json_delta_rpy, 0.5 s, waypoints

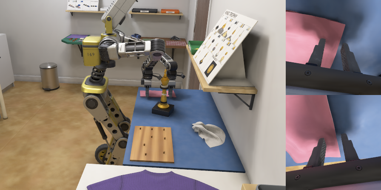R 301 -65 24, 0 0 -100, -1 -100 0, 33. L 462 -67 24, 0 0 -100, -1 -100 0, 33. Base. Camera 204 -1715 751, 4 91 -41, 100 -3 2

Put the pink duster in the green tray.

{"right": {"position": {"x": 0.5, "y": -2.2, "z": 29.9}, "rotation": {"roll": 0.0, "pitch": 0.0, "yaw": 0.1}, "grip": 0.36}, "left": {"position": {"x": 0.7, "y": 11.7, "z": 36.4}, "grip": 0.36}}
